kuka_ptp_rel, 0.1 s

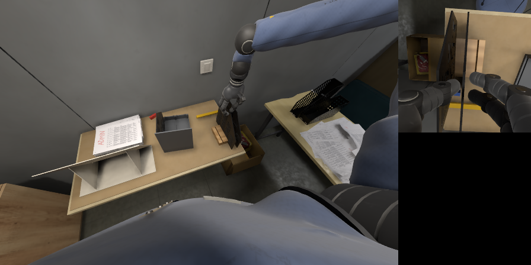R joints 112 43 -121 122 -69 5 62, 639 -228 1167, 0 0 -100, -25 97 0, 13, tips 0 -19 176, 15 17 178, -15 17 178. Torso joints 926. Base. Head -5 56. Camera 128 -14 1729, 55 -5 -83, -9 -100 0

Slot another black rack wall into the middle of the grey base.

PTP_REL {A1 -0.21, A2 0.01, A3 -0.05, A4 -0.03, A5 0.09, A6 -0.22, A7 -0.04}
GRIP(6.4)
SET_thumb({thumb_x 0.0, thumb_y 1.6, thumb_z 0.0})
SET_index({index_x 0.0, index_y -1.4, index_z 0.0})
SET_middle({middle_x 0.0, middle_y -1.4, middle_z 0.0})
